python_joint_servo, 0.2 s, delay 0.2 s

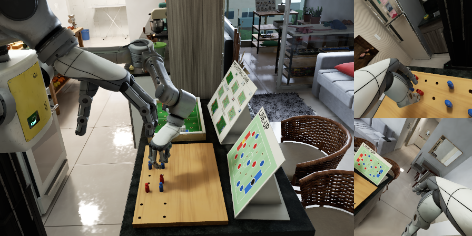R joints 10 117 16 112 106 -70 32, 519 -475 483, 0 0 -100, 100 0 0, 104, tips 9 -10 133, 25 112 135, 7 113 135, -11 113 131. L joints 86 32 -84 90 126 -62 -71, 553 -47 100, 0 1 -100, 68 74 0, 22, tips 15 -31 134, 25 -70 135, 6 -70 136, -11 -44 71. Torso joints 919. Base. Camera 641 -943 730, -2 89 -45, 100 0 -5
right.servo_j([0.181, 2.041, 0.284, 1.963, 1.858, -1.224, 0.566])
right.gripper.move(0.104)
right.move_thumb(0.009, -0.010, 0.133)
right.move_index(0.025, 0.112, 0.135)
right.move_middle(0.007, 0.113, 0.135)
right.move_ring(-0.011, 0.113, 0.131)
left.servo_j([1.495, 0.557, -1.471, 1.572, 2.192, -1.077, -1.231])
left.gripper.move(0.022)
left.move_thumb(0.015, -0.031, 0.134)
left.move_index(0.025, -0.070, 0.135)
left.move_middle(0.006, -0.070, 0.136)
left.move_ring(-0.011, -0.044, 0.071)
torso.move(0.919)
base.move(0.000, 0.000, 0.000)

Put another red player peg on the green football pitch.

right.servo_j([0.187, 2.028, 0.278, 1.974, 1.845, -1.226, 0.574])
left.servo_j([1.473, 0.505, -1.475, 1.543, 2.161, -1.064, -1.243])
left.move_ring(-0.011, -0.044, 0.070)
torso.move(0.923)
